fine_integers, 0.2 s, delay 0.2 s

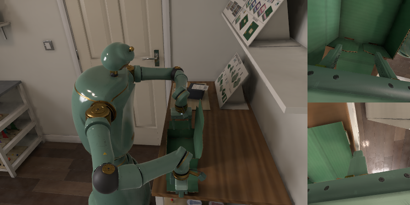R 452 -354 19, 0 0 -100, 7 -100 0, 0. L 439 35 81, 2 1 -100, -100 -6 -2, 76. Base. Camera 485 -972 845, -16 85 -51, 99 15 -7
45247,-35421,1853,31375,1111,-16,0,43856,3492,8146,-22727,21445,-139,7594,0,0,0

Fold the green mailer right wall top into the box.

45257,-33593,4076,32349,1107,-21,0,43977,3529,7209,-22792,21555,43,7636,0,-7,-1
